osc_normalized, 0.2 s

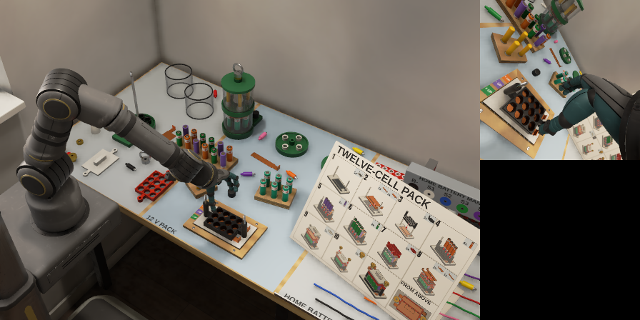R 334 -322 943, 0 -21 -98, 100 0 0, 75, tips 13 -5 104, 18 83 105, 4 83 106. Base. Camera -459 -913 2029, 60 40 -69, 56 -83 0

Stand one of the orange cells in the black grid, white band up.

[0.000, 0.000, 0.000, 0.000, 0.000, 0.000, -0.67, 0.000, -0.021, 0.000, -0.019, 0.025, 0.000, 0.000, -0.196, -0.076, 0.000, 0.000, 0.000]
